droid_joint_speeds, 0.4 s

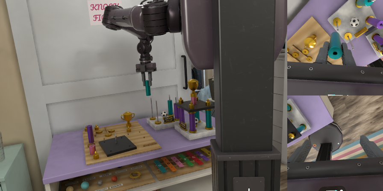R joints 120 46 -112 122 -79 17 163, 407 -177 335, 0 0 -100, 0 -100 0, 110. L joints 105 46 -118 77 -75 14 -80, 556 337 252, 0 0 -100, -35 -94 0, 27. Torso joints 817. Base. Camera -740 181 459, 97 14 -21, 12 -99 -9

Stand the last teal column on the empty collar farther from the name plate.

[0.00, 0.00, 0.00, 0.01, 0.00, 0.00, 0.00, 0.00, -0.07, -0.10, 0.01, -0.10, 0.04, 0.01, 0.02, 0.82, 0.000, 0.000, 0.000, 0.000]
